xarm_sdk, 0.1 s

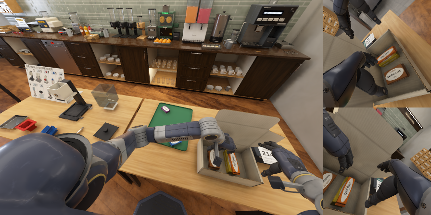R 426 -300 203, 34 3 -94, 94 8 34, 96, tips 15 -12 123, 21 106 124, 4 106 125, -13 107 122, -28 104 102. L 432 -145 139, 17 4 -98, -29 96 -1, 80, tips 15 1 124, 21 -94 126, 4 -94 126, -12 -95 122, -27 -95 107. Base. Camera 108 31 679, 65 27 -71, 39 -92 0
right.set_servo_cartesian([426.0, -299.6, 203.1, 159.9, -0.2, 94.8])
right.set_gripper_position(850)
right.move_thumb(15.0, -12.0, 123.1)
right.move_index(21.1, 105.6, 124.2)
right.move_middle(4.0, 106.3, 125.3)
right.move_ring(-12.5, 106.7, 121.6)
right.move_little(-28.1, 104.4, 102.2)
left.set_servo_cartesian([432.0, -145.1, 139.0, -179.6, 10.0, -163.0])
left.set_gripper_position(708)
left.move_thumb(15.0, 0.8, 124.4)
left.move_index(21.1, -94.3, 125.5)
left.move_middle(4.1, -93.9, 125.7)
left.move_ring(-12.3, -94.7, 121.8)
left.move_little(-27.4, -94.5, 107.2)
base.move(0.0, 0.0, 0.0)

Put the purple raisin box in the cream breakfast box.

right.set_servo_cartesian([426.0, -300.1, 203.0, 159.9, -0.1, 94.7])
left.set_servo_cartesian([422.8, -93.2, 138.4, -180.1, 10.0, -159.1])
left.set_gripper_position(705)
left.move_thumb(15.5, 1.1, 124.3)
left.move_index(21.1, -94.5, 125.5)
left.move_middle(4.2, -94.1, 125.7)
left.move_ring(-12.3, -94.8, 121.8)
left.move_little(-27.5, -95.5, 107.2)
base.move(-0.1, -0.1, 0.0)
